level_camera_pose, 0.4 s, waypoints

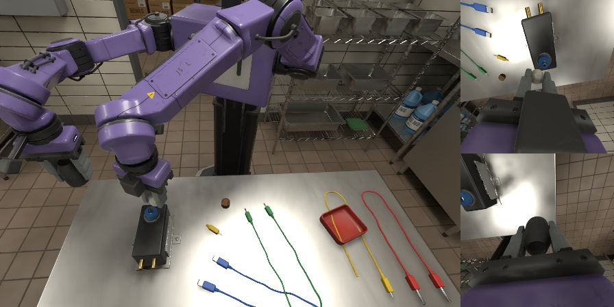R -341 423 314, 0 100 0, -99 0 -13, 46. L -149 440 265, 1 100 1, -94 0 33, 25. Base. Camera 595, 3 73 68, 100 -5 0
R415606328500600500401500487046 L463610316501600501406500533025 B500500500

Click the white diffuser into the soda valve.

R415606328500600500401500487036 L458615314500600500405500533000
